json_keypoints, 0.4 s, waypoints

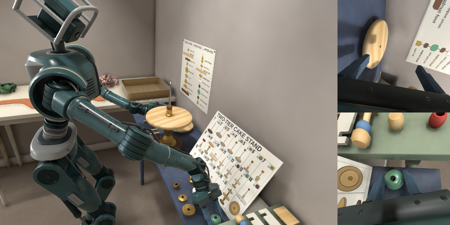R 557 -483 24, 24 -59 -77, -93 -37 0, 42. L 536 239 102, 96 -21 -19, 19 -3 98, 110. Base. Camera 230 -950 735, 24 86 -45, 97 -24 4
{"right": {"points": [528.6, -411.7, 116.2, 586.1, -471.0, 23.7, 528.0, -494.0, 23.4]}, "left": {"points": [421.1, 263.7, 125.0, 548.6, 236.7, 165.5, 523.5, 240.3, 38.0]}, "base": [0.0, 0.0, 0.000]}

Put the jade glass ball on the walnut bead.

{"right": {"points": [482.1, -310.6, 230.2, 551.2, -351.2, 137.5, 514.0, -384.1, 137.5]}, "left": {"points": [421.0, 263.8, 125.4, 548.5, 236.8, 165.9, 523.5, 240.3, 38.4]}}
